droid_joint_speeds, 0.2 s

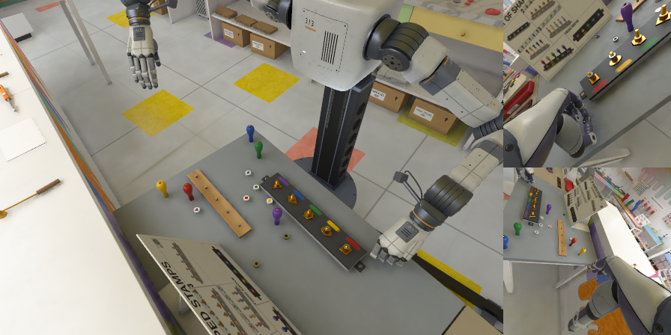R joints -39 117 42 97 129 -55 -32, 540 -319 1113, 0 0 -100, 65 76 0, 96, tips 15 -12 123, 21 106 124, 4 106 125, -13 107 122, -28 104 102. L joints -27 61 26 110 69 -58 -7, 434 480 869, 0 0 -100, -98 20 0, 3, tips 18 -33 106, 18 -59 108, 7 -44 70, -10 -40 62, -21 -39 56. Torso joints 695. Base. Camera 885 500 1638, -42 -48 -77, -71 70 -5

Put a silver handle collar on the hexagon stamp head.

[0.00, 0.00, 0.00, -0.01, 0.00, 0.00, -0.01, 0.00, 0.000, 0.000, 0.000, 0.000, 0.000, 0.000, 0.000, 0.000, 0.000, 0.000, 0.000, 0.000, 0.000, 0.000, 0.000, 0.06, 0.16, 0.18, 0.26, 0.04, -0.28, 0.32, 1.00, 0.000, 0.000, 0.000, 0.000, 0.000, 0.000, 0.000, 0.000, -0.009, 0.000, 0.001, -0.008, -0.002, -0.001, -0.008, 0.000, 0.000, 0.000, 0.00]
